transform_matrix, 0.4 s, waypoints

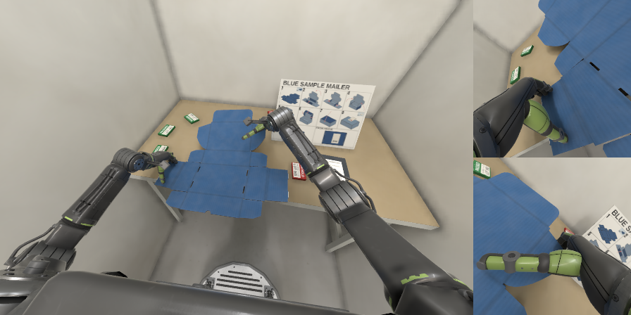R 664 -50 102, 12 1 -99, 99 12 12, 79, tips 111 -11 66, 23 82 105, 5 84 111, -14 79 106, -32 69 91. L 483 358 14, 2 0 -100, -100 7 -2, 95, tips 14 12 123, 21 -99 126, 4 -97 123, -12 -103 122, -28 -101 104. Base. Head 7 49. Camera 96 9 585, 66 8 -75, 12 -99 0
right matrix: -0.119 0.986 0.117 0.664 0.993 0.119 0.011 -0.050 -0.003 0.117 -0.993 0.102; gripper: 0.079; thumb: 0.111 -0.011 0.066; index: 0.023 0.082 0.105; middle: 0.005 0.084 0.111; ring: -0.014 0.079 0.106; little: -0.032 0.069 0.091
left matrix: -0.073 -0.997 0.023 0.483 -0.997 0.073 -0.004 0.358 0.002 -0.023 -1.000 0.014; gripper: 0.095; thumb: 0.014 0.012 0.123; index: 0.021 -0.099 0.126; middle: 0.004 -0.097 0.123; ring: -0.012 -0.103 0.122; little: -0.028 -0.101 0.104
base: 0.000 0.000 0.000
head: 0.117 0.850

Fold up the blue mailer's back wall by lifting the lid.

right matrix: -0.259 0.957 0.132 0.590 0.966 0.256 0.036 -0.048 0.001 0.137 -0.991 0.149; gripper: 0.078; thumb: 0.111 -0.014 0.065; index: 0.023 0.080 0.105; ring: -0.014 0.078 0.106
left matrix: -0.071 -0.997 -0.024 0.479 -0.997 0.071 -0.008 0.357 0.010 0.023 -1.000 -0.003; gripper: 0.092; thumb: 0.015 0.007 0.125; index: 0.021 -0.100 0.126; middle: 0.004 -0.102 0.125; ring: -0.013 -0.103 0.122
